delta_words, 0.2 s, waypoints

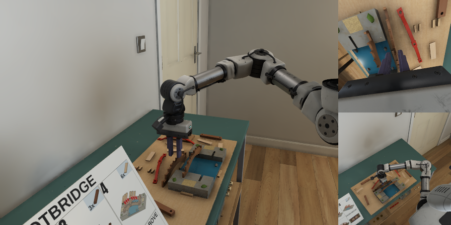R 9 446 794, 1 100 0, -91 1 42, 19. Base. Camera 529, -1 35 94, 100 3 0

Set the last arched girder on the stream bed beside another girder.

R down 3 tipaway 0
